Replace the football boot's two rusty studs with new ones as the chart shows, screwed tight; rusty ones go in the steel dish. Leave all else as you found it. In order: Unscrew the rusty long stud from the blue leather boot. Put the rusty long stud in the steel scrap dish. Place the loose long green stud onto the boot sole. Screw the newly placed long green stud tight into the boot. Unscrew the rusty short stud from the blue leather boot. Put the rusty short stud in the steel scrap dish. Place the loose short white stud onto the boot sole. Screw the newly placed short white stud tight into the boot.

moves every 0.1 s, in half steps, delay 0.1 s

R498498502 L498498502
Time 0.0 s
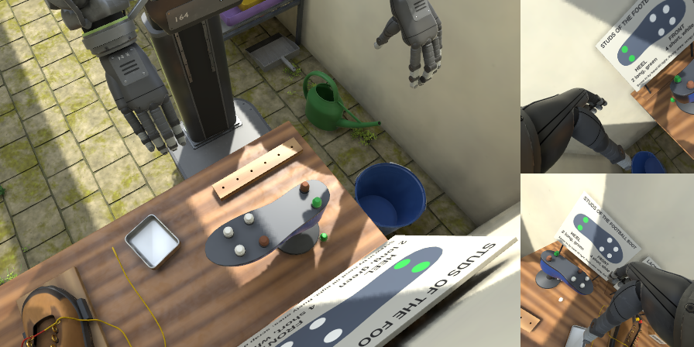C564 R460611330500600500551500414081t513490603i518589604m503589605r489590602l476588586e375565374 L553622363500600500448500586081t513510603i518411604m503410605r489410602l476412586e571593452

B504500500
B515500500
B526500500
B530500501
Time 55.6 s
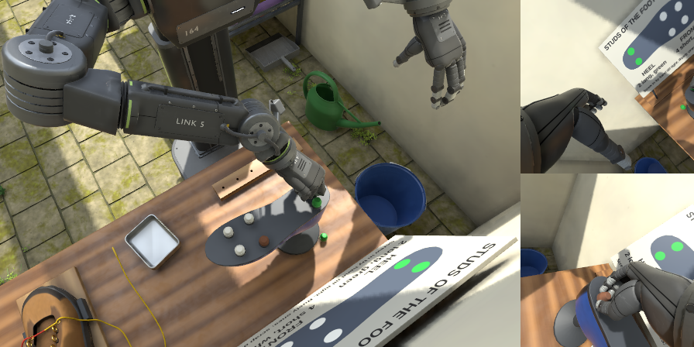C564 R515666326499600501594502465011t514528604i520552605m504551604r491534553l482533548e424593332 L560622352500600500448500586081t513510603i518411604m503410605r489410602l476412586e578593441

R500498498502384498500r500500498l500500498
R498498500502374498500t501526488r500500498l500500498
R500498500504370496500t500520492i499490497m500492497
R500498502504390496500t499506498i500496499m501497499r500501500l500501500e567554506
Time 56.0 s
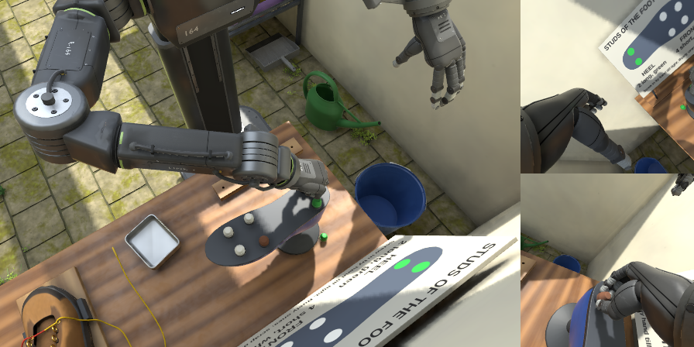C564 R515666326498600499595503530010t515529604i519552605m504550604r491534551l482534546e422611328 L560622352500600500448500586081t513510603i518411604m503410605r489410602l476412586e578593441

R500498502504428496500t499499500i500500499m501501500r500500501l500500501
R498498502502500498500t499498500i499501500
R498498502500568500500t499498500i499502500m500502500e453472496
R496498502498612500500
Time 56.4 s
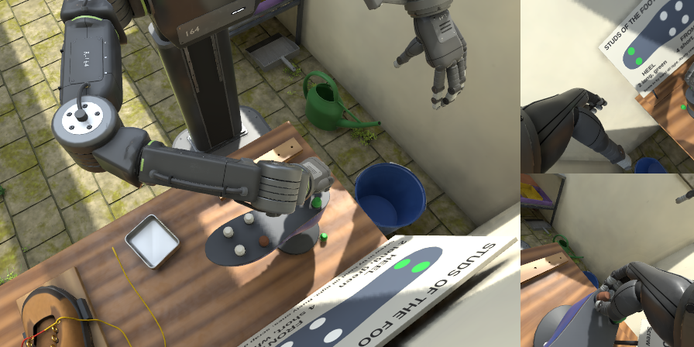C564 R515666326499600500573500568014t515526604i520553604m505551604r492534551l482534546e429618328 L560622352500600500448500586081t513510603i518411604m503410605r489410602l476412586e578593441

R496498502500626498500m499502500
R498496504500624496500
R499496506500616496500m500500499e495424512
R499496506500616496500i500499499m500499500
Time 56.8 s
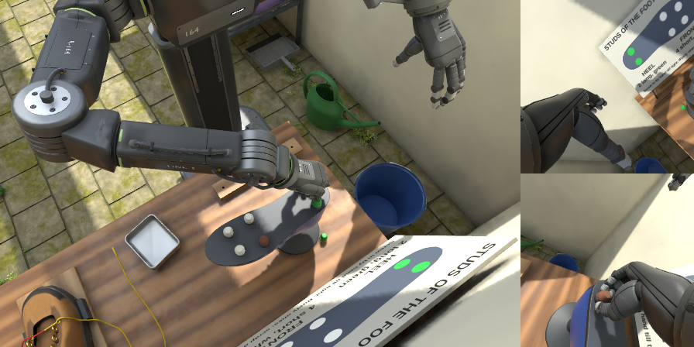C564 R515667325498600500599502516017t514525604i519555605m504553604r492534551l482534546e420606328 L560622352500600500448500586081t513510603i518411604m503410605r489410602l476412586e578593441

R500496504500624496500
R500496500498634496500
R502494500496638496500e584478518
R500496498496642498500e612456538
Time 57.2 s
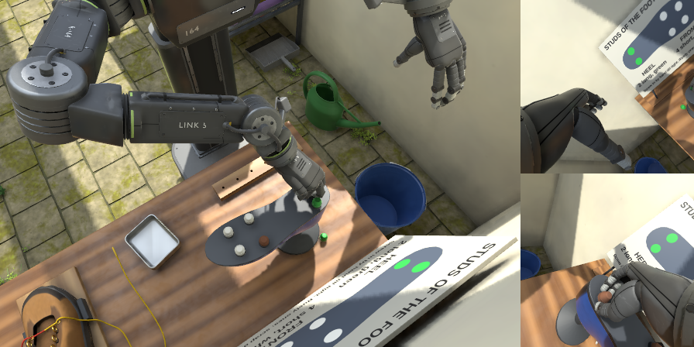C564 R515667327499600502580502439017t514525604i519555604m505554605r492534551l482534546e425599330 L560622352500600500448500586081t513510603i518411604m503410605r489410602l476412586e578593441

R497500492498642500500i500498500m499498498e630436560
R496500496498642500500t499502500i501500501m501500500r500500504l501499504e640432582
R496496500498642502500t499499501i501499502m501502501e639444594
R498492504496624502500i501499501e614474578
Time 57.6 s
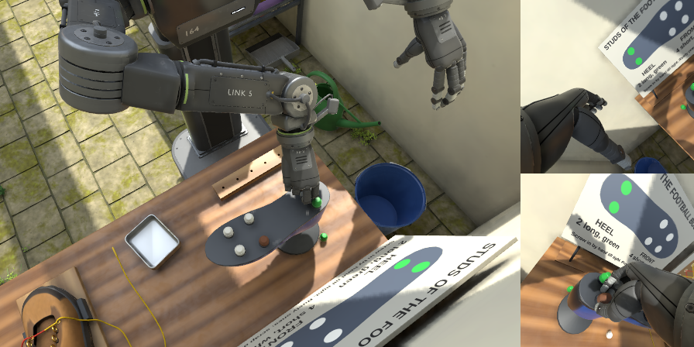C564 R515667326501600501519501402017t514524604i519554604m505553604r492534551l482534546e445590338 L560622352500600500448500586081t513510603i518411604m503410605r489410602l476412586e578593441

R500492504498580502500t500503499i500499500m500499500l500500501e573494550
R498496502498538502500t501515496i499495498m499494498r500500499l500500499
Rt503525490i498489496m499487495r500500497l500500498
R494498501500504500500t503528487i498487495m499486494
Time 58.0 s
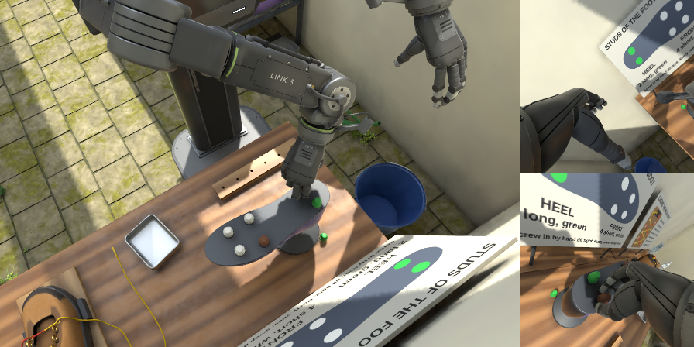C564 R516666326500600500457500410016t513525604i520553605m505554605r492534555l482533550e459586348 L561622353500600500448500586081t513510603i518411604m503410605r489410602l476412586e578593441

Ri498489496m500488495l501500498
R496498500500498500500t503527488r500500498l501500498
R496498500500482500500r500500498
R496498500500458500500r500500498l500500498
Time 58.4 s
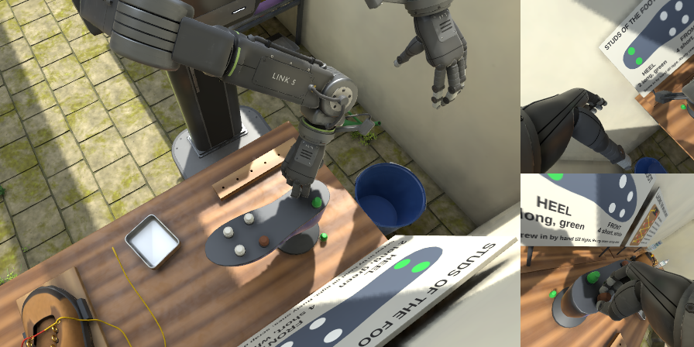C564 R516666326500600500454500411011t513528604i519551604m505551604r492534552l483533547e459586349 L560622352500600500448500586081t513510603i518411604m503410605r489410602l476412586e578593441

R496498498500424500500t502524489i499490496m499490495r500500498l500500498
R496500500502392500500t502523491i499491497m499491496r500500498e417498451
R496498498502370500500t501521491i499492497m500492496r500500498l500501498e389518432
R496498498500360500500t501521492r500501498
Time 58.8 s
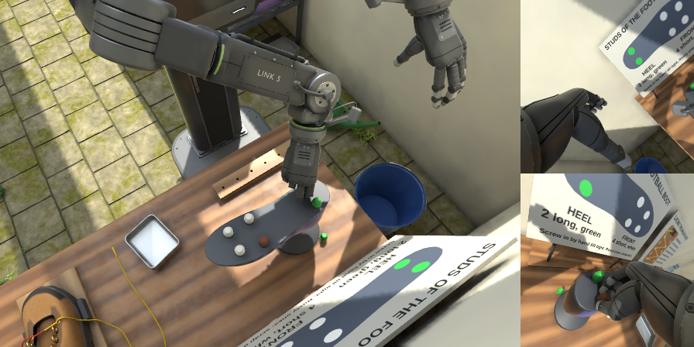C564 R516666326500600500490500401011t513527604i520550604m504551604r492534550l482533545e452584345 L560622353500600500448500586081t513510603i518411604m503410605r489410602l476412586e578593441

R496498498500358498500t500520492i498493497m500493497
R498498500500358498500l500501499e389540454
R496500500500366498500t500520492i499493498r500501499
R496500500500376498500t500522491i499491497m500492497
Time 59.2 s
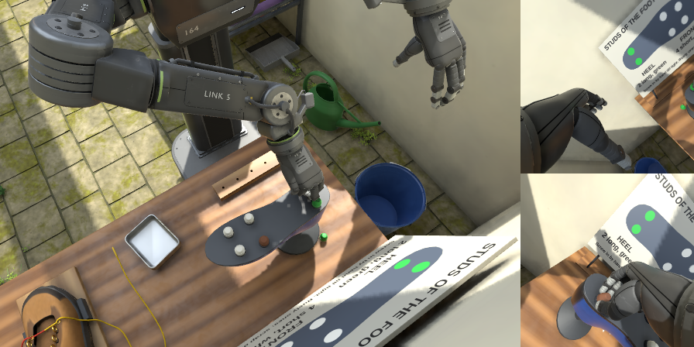C564 R515666326499600501566501425011t514527604i519551604m505550604r492534548l482534544e432588335 L560622352500600500448500586081t513510603i518411604m503410605r489410602l476412586e578593441

R500500498500384498500t499524489i498488495m501490495e449556474
R502498498500388496500t499523490r499501499e461598467
R500498498502388496500i498488496e473628466
R498498498502380496500t499526488
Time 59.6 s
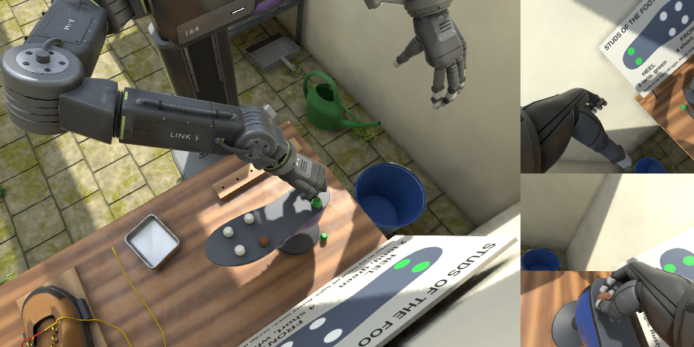C564 R515666326498600500597502478010t515528604i520551604m505551604r492535547l482535543e422597330 L560622352500600500448500586081t513510603i518411604m503410605r489410602l476412586e578593441

R498498500502370496500t499524490i499490497m499491496
R500498500504378496500t499511496i499495498m499495498
R500498502504400496500t500499500i499499499m500499500
R500498502502466496500t500498500i499500499m501500500e524514504
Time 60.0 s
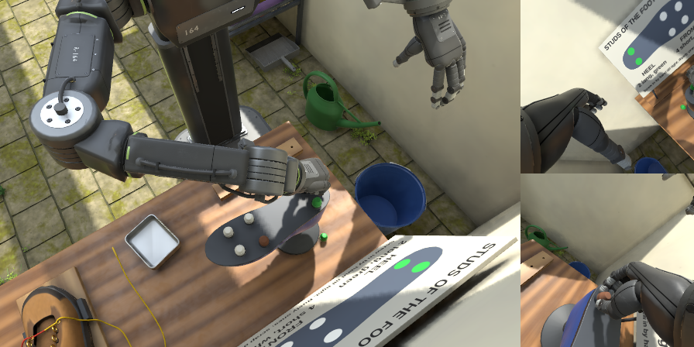C564 R515666326498600499584502554011t515529604i520552605m505551604r491536547l482535543e426615328 L560622352500600500448500586081t513510603i518411604m503410605r489410602l476412586e578593441

R498500502500542498500t499498500i499501500m501501500
R496498502500598500500t499498500i499502500m500503500e441454495
R496498502500622500500
R498496502500624496500
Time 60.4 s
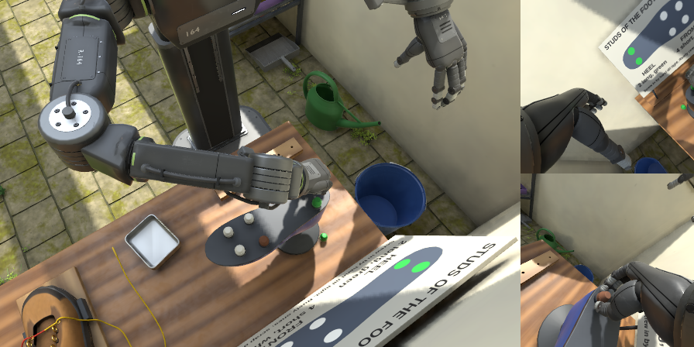C564 R515667326499600500583501556015t515525604i520554605m506552605r491536547l482535543e424615328 L560622352500600500448500586081t513510603i518411604m503410605r489410602l476412586e578593441

R498496504500620496500
R499496506500616496500e511434515
R498496504500622496500
R500496502498630496500
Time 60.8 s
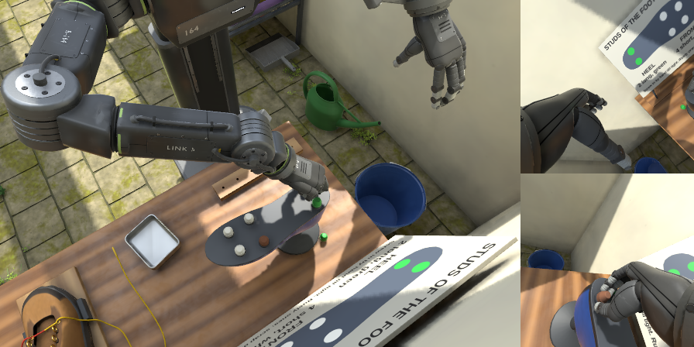C564 R515667326498600500598502478018t514524604i519555605m505554605r491536547l482535543e421601329 L560622352500600500448500586081t513510603i518411604m503410605r489410602l476412586e578593441

R502494500498638496500e580478517
R502496500496640498500m500499500e603470529
R500498496498642500500i500499500m499499499e623454547
R498502496498642500500t498502501i501500501m499499500r501498509l501498507e635444568
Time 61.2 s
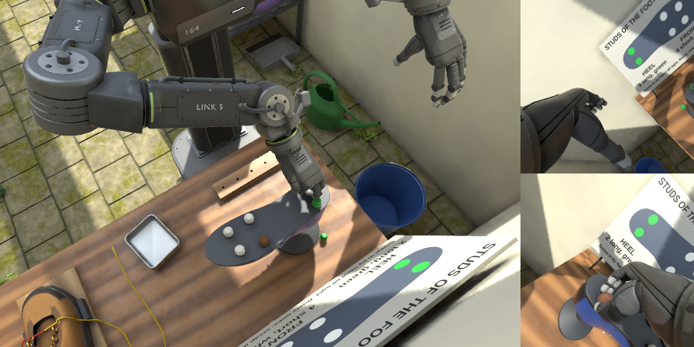C564 R515666327500600501554501416018t514524604i519555604m507555605r491536547l482535543e432596332 L560621353500600500448500586081t513510603i518411604m503410605r489410602l476412586e578593441

R496498500498642502500t498504501i501498501e641440590
R496494504496630502500t498500500i501497501m500501501r500499507l500499506e625456591
R498492504496572502500t500505499i500499500m500499500
R500494502498502500500t502513496i499496498m499495498r500500499l500500499e518480522
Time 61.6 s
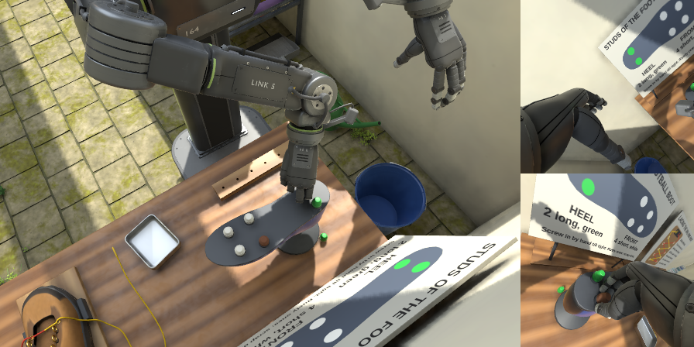C564 R515667326500600501484501401018t512524605i520554605m506554605r492534554l483533549e454586344 L560622352500600500448500586081t513510603i518411604m503410605r489410602l476412586e578593441

R498498498500434500500t503522492i499493497m499490496r500500497l501500498e463480487
R494500499500392500500t503524490i499490496m499489495e417502449
R496498500500370500500t502527488i499491497m500489495l501500498e390520434
R496498498500362500500t500527487i498491497r500500498l500500498
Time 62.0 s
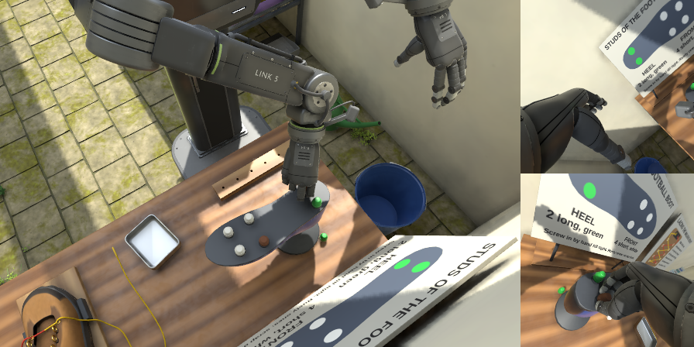C564 R516666326500600500495500400011t515527604i520550604m505551604r492534553l483533548e451583345 L560622353500600500448500586081t513510603i518411604m503410605r489410602l476412586e578593441

R496498498500358498500r500500498
R496498500500360498500r500500498l500500498e389544452
R496498498500368498500t498525488r500500498e408550460
R498498498500378498500t497523489m500491495r500500498l500501498
